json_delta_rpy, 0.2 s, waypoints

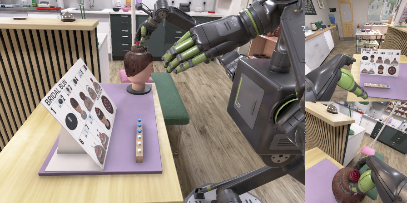R 479 -503 1026, 33 7 -94, 26 -97 2, 49, tips 15 16 124, 24 78 126, 6 82 126, -10 41 65, -22 39 59. L 357 147 1140, 30 -52 -80, -92 -37 -10, 96, tips 15 12 123, 21 -106 124, 4 -106 125, -13 -107 122, -28 -104 102. Base. Camera 471 631 1285, -6 -88 -47, -100 5 3

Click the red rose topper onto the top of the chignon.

{"right": {"position": {"x": 0.4, "y": 0.4, "z": 11.7}, "grip": 0.42, "thumb": {"thumb_x": 0.0, "thumb_y": 6.8, "thumb_z": -1.0}, "index": {"index_x": -1.0, "index_y": -3.9, "index_z": -1.0}, "middle": {"middle_x": -0.6, "middle_y": -0.7, "middle_z": -1.0}, "ring": {"ring_x": 0.0, "ring_y": 0.0, "ring_z": -2.0}, "little": {"little_x": 1.0, "little_y": 0.0, "little_z": -2.0}}, "left": {"position": {"x": 0.0, "y": 0.1, "z": -0.1}, "rotation": {"roll": -0.1, "pitch": 0.0, "yaw": 0.0}}}
